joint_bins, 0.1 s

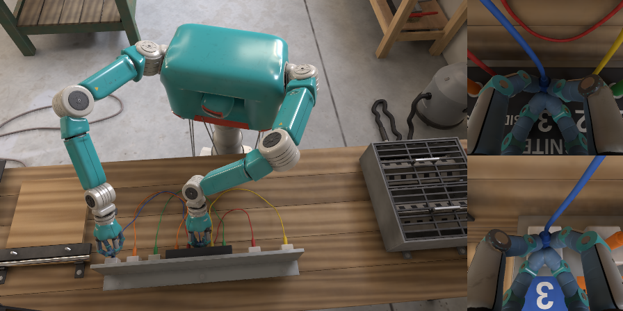R joints 102 47 -127 79 -99 17 -171, 665 -251 905, 61 17 -77, 34 83 45, 2, tips 0 -12 119, 13 0 121, 0 4 116, -5 0 116. L joints 104 16 -109 77 -113 64 -114, 584 27 905, 62 16 -77, -71 54 -46, 1, tips 0 11 120, 14 0 121, 0 -4 116, -5 0 116. Torso joints 429. Base. Camera 825 177 2015, -48 -8 -88, -19 98 1

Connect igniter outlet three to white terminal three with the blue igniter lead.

130 126 124 127 134 125 128 0 128 128 128 128 128 128 128 128 128 128 128 128 128 128 128 127 128 128 127 0 128 128 128 128 128 128 128 128 128 128 128 128 128 128 128 128
